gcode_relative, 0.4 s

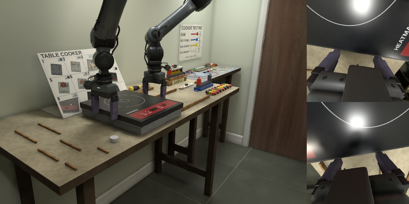R 445 -90 854, 1 -2 -100, 99 -17 1, 94. L 500 224 856, 1 1 -100, -99 17 -1, 94. Base. Camera -86 944 1195, 44 -85 -30, -89 -46 2

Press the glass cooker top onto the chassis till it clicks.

T1 G91 G1 X1.4 Y0.4 Z4.9 A-0.1 B0.2 C-0.1 S94.0
T2 G91 G1 X1.1 Y0.1 Z5.8 A0.0 B0.0 C0.0 S94.0
